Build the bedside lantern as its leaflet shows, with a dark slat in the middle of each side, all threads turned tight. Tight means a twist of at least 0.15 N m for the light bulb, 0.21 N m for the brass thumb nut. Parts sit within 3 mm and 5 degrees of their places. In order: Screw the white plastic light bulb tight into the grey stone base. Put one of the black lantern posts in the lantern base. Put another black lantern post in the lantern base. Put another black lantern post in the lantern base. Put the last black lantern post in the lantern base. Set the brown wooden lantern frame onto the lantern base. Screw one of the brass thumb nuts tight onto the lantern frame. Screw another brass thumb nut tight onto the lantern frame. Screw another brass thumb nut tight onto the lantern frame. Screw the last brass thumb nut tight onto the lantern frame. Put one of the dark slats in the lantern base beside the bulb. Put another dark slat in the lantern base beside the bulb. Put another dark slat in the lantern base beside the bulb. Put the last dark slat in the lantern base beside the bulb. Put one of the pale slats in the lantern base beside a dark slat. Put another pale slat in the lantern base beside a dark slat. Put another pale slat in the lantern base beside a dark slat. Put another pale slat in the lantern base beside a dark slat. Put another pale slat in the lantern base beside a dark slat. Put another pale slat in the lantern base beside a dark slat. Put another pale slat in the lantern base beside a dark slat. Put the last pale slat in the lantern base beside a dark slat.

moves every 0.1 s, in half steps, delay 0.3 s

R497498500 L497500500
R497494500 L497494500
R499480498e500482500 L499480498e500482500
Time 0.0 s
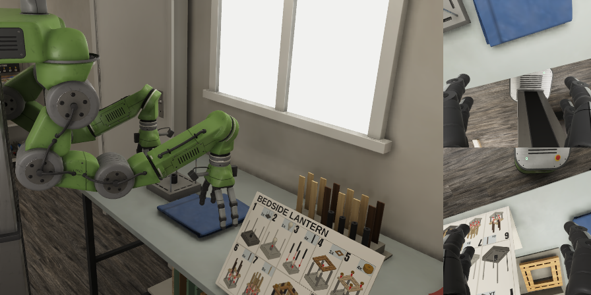C520 R499645532500600500458500591126t518426647i518574647m482574647r482426647e432607505 L439645605500600500542500409126t518574647i518426647m482426647r482574647e369608585

R499464498e500466500 L499464498e500466500
R499452498e500454500 L499452498e503458500
R497450500e500454500 L497450500e503456500
R497452500e501454502 L497452500e501456502
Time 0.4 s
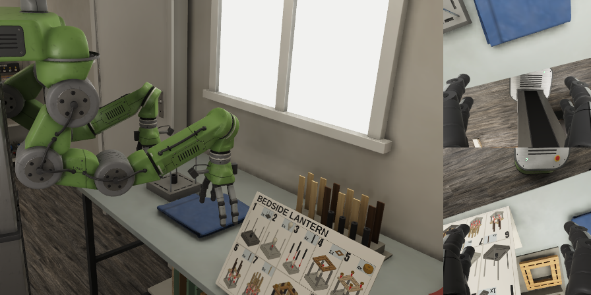C520 R499642532500600500458500591126t518426647i518574647m482574647r482426647e432606505 L439642605500600500542500409126t518574647i518426647m482426647r482574647e369607585

R497460500e500460500 L497460500e499456498
R499474498e500472500 L499474498e497468500
L499490498
hold
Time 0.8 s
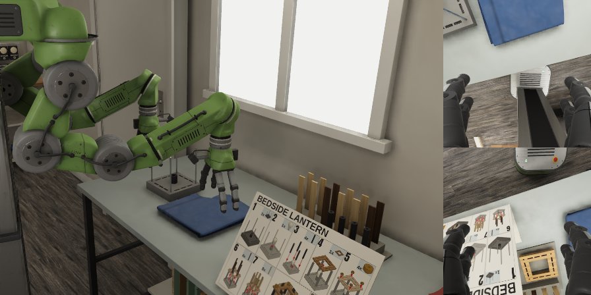C520 R499632533500600500458500591126t518426647i518574647m482574647r482426647e432595505 L439632605500600500542500409126t518574647i518426647m482426647r482574647e369597586

hold
hold
R513498494500504500500t500502500i500499500m500499500r500501500 L515494514500496500500
R534498487500508500500t500507500i500493500m500493500r500507500 L534488531500490500500
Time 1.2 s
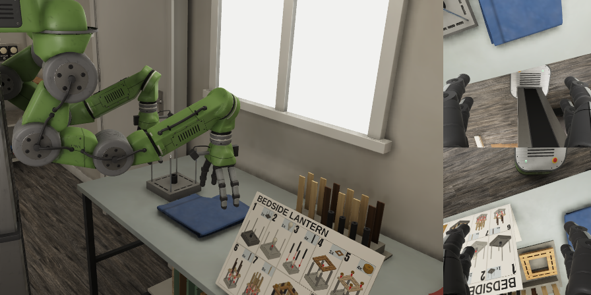C520 R499630532500600500458500591126t518426647i518574647m482574647r482426647e432592505 L439630605500600500542500409126t518574647i518426647m482426647r482574647e369593585

R557498480500510500500t500512500i500488500m500488500r500512500 L556484547500484500500
R570500474500512500500t500511500i500489500m500489500r500511500 L569482559502482499500
R573500469500514500500t500509499i500490499m500490499r500510499e555486503 L576478564502480499500
R566498470500514497500t500506500i500489500m500489500r500511500e550484500 L577476566502478499500
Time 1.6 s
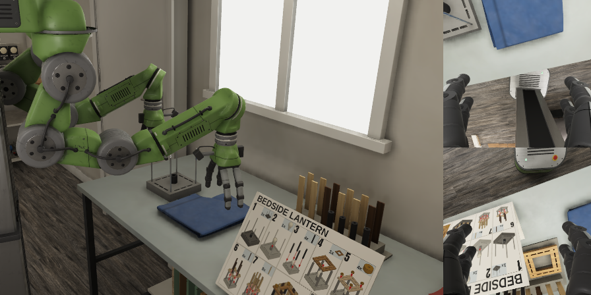C520 R504630531500600500461500592122t518431647i518569647m482569647r482431647e435592505 L444628610500600500547500412126t518574647i518426647m482426647r482574647e374593587

R549496477500510497500t500504500i500489500m500489500r500511500 L571476568502478499500
R530494482500506497500t500505500i500488500m500488500r500512500 L563478570500478497500
R522478492500504497500t500507500i500489500m500489500r500511500e513500500 L539478582500474497500e556472547
R523464502t500508500i500489500m500489500r500511500e514500504 L510480592502470499500e533472545
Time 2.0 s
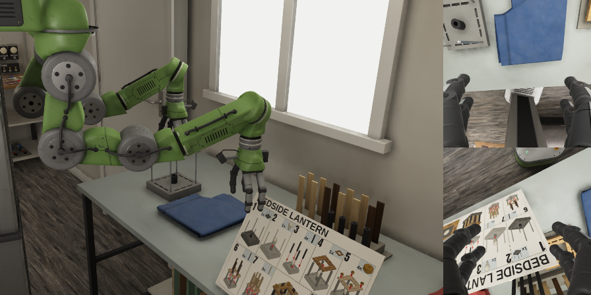C520 R520630525499600500470500596096t518443647i518555647m482555647r482445647e447589506 L461624624499600500560500420126t518574647i518426647m482426647r482574647e392589595

R542452512t500509500i500488500m500488500r500512500 L475484590503468497500
R565450518t500509500i500490500m500490500r500510500 L445492584503470497500
R588462522t500509500i500495500m500495500r500505500e585436522 L431494580502472499500e485504513
R600484525t500508500i500497500m500497500r500503500 L429494577500474500500e474498525
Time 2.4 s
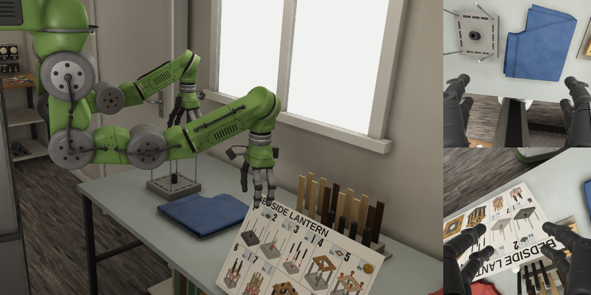C520 R528624524500600500473500596072t518452647i518540647m482540647r482460647e456586507 L466620644499600499577500436126t518574647i518426647m482426647r482574647e404582606

R606500525t500501500i500498500m500498500r500502500 L428496575500474500500
R605512524t500507499i500487497m500487497r500513497 L428496572500474500500
R588528520500500497500t500502500i500499500m500499500r500501500 L429492571501474502500
R564542516t500505500 L434494567501476502500
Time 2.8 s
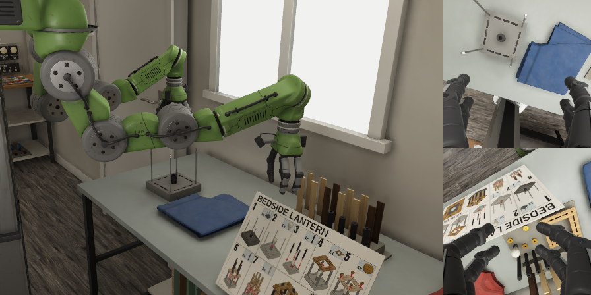C520 R549620529499600500473500596057t518462647i518534647m482534647r482466647e476574512 L451619662501600499589499453126t518574647i518426647m482426647r482574647e398582612

R539542511 L446496551501482502500
R521532506 L462496533501488502500
R506520500 L479496515
L493498504500498500500
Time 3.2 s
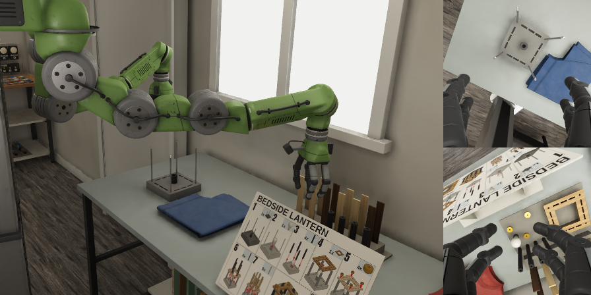C520 R564626533498600499473500596050t518465647i518531647m482531647r482469647e488567514 L439618675500600499595499468126t518574647i518426647m482426647r482574647e395581616

hold
L500498497
hold
hold
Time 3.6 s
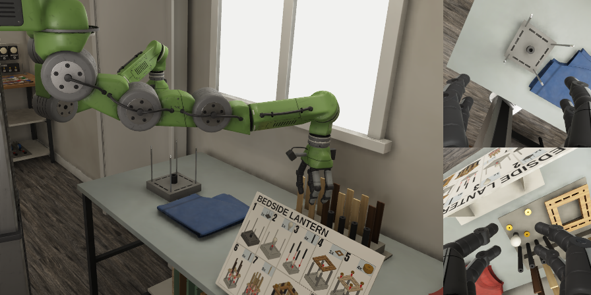C520 R566630533500600500473500596050t518467647i518533647m482533647r482467647e491566515 L436618678500600499596500472126t518574647i518426647m482426647r482574647e394581619

hold
R492498497 L495496497
hold
L497498497
hold
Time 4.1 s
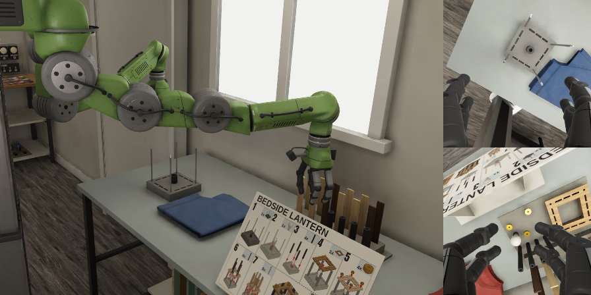C520 R566630533500600500473500596050t518467647i518533647m482533647r482467647e490566515 L436618678500600499596500472126t518574647i518426647m482426647r482574647e394581619

hold
B502500501
B508499503
B516497506
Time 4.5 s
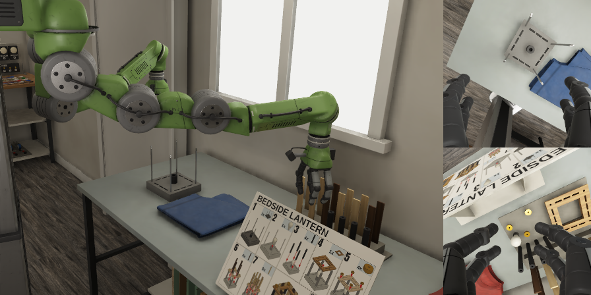C520 R565630533500600500473500596050t518467647i518533647m482533647r482467647e490567515 L436618678500600499596500472126t518574647i518426647m482426647r482574647e394581619

B525495510
B533494513
B540494516
B544493518
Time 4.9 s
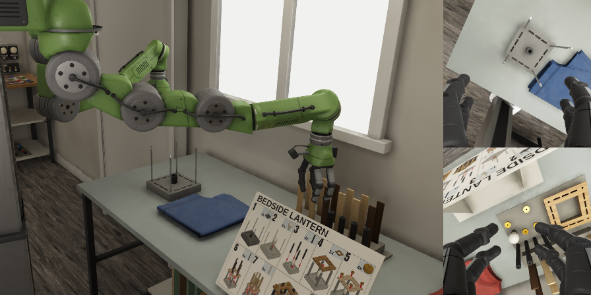C520 R570629538500600500471500596050t518467647i518533647m482533647r482467647e497566519 L438617681501600499597499474126t518574647i518426647m482426647r482574647e399581621

B547492519
B547492518
B545493518
B541494517
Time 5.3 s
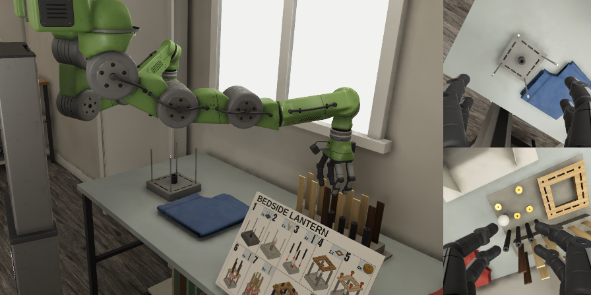C520 R590630554500600500466500594050t518467647i518533647m482533647r482467647e516566530 L450618690500600499598500479126t518574647i518426647m482426647r482574647e412581627

B536494515
B530495512
B522496509
B513498505
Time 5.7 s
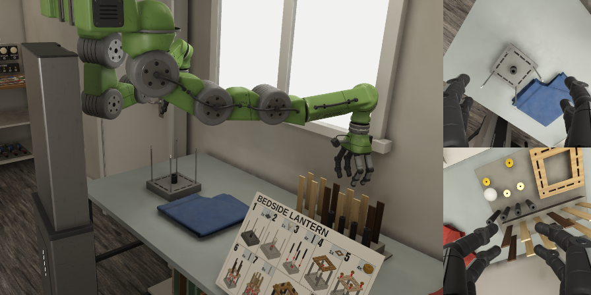C520 R606630570500600500461500592050t518467647i518533647m482533647r482467647e533567543 L460618698500600499599500484126t518574647i518426647m482426647r482574647e425581634

hold
hold
hold
hold
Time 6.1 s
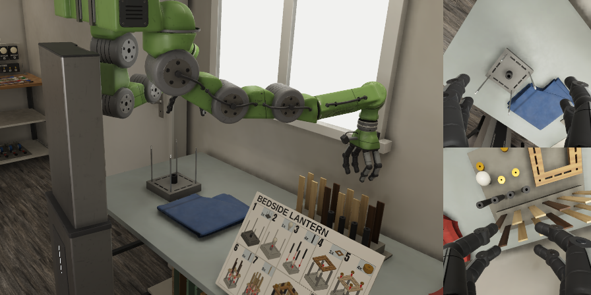C520 R612630576499600500460500591050t518467647i518533647m482533647r482467647e539567547 L464618702500600499599500486126t518574647i518426647m482426647r482574647e429580636

hold
hold
hold
hold
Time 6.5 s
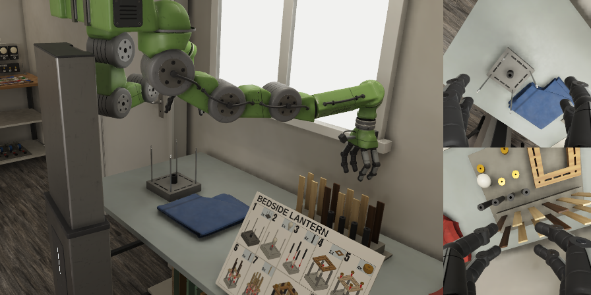C520 R610629575500600500460500592050t518467647i518533647m482533647r482467647e539567547 L462617701500600499599500486126t518574647i518426647m482426647r482574647e429581637

hold
hold
R485500473
R477506449
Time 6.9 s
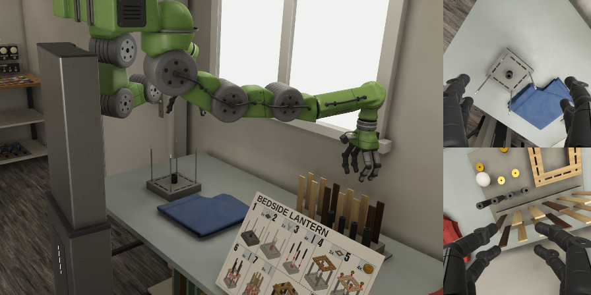C520 R612630576500600500460500591050t518467647i518533647m482533647r482467647e539567547 L463618702500600499599500486126t518574647i518426647m482426647r482574647e429581637

R466514421500498500500
R459516400 L500498497
R453520387501498502500
R453524390
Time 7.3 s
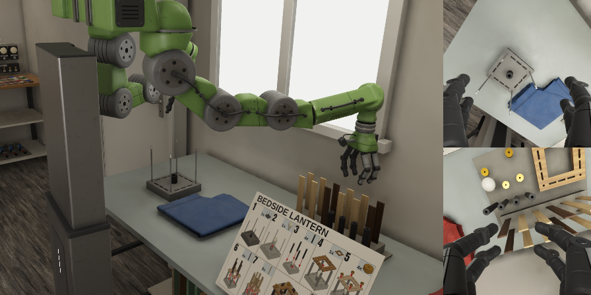C520 R608631569500600500459500591050t518467647i518533647m482533647r482467647e536572544 L463618702500600499599500486126t518574647i518426647m482426647r482574647e429581637

R463542413498498501500
R475562440
R485570468
R494568487
